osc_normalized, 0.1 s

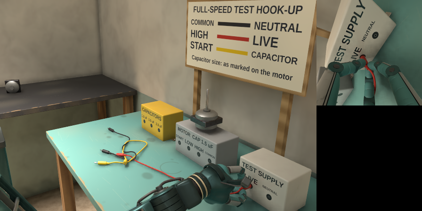R 188 627 880, -1 87 -49, 0 -49 -87, 2, tips 0 -17 151, 4 2 152, -5 3 152. Base. Camera 628 88 1341, -80 51 -32, 54 84 0

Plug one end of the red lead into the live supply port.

[-0.002, 0.011, 0.000, 0.000, 0.000, 0.000, 0.54, 0.000, 0.000, 0.000, 0.000, 0.000, 0.000, 0.000, 0.000, 0.000, 0.000, 0.000, 0.000]
